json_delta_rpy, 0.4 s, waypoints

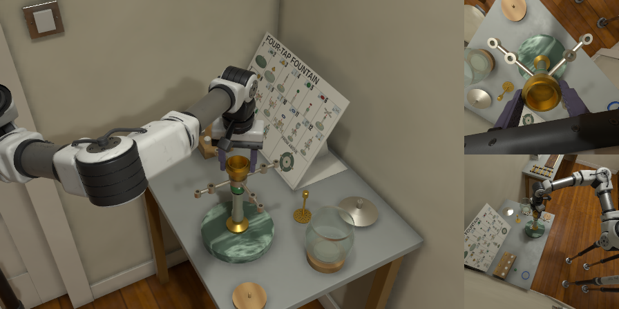R 705 -152 251, 0 0 -100, -79 61 0, 57. Base. Camera 251 -874 1063, 38 63 -67, 85 -52 0

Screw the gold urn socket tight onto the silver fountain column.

{"arm": {"position": {"x": -0.1, "y": 0.3, "z": 0.0}, "rotation": {"roll": 0.1, "pitch": -0.1, "yaw": -0.3}, "grip": 0.61}}
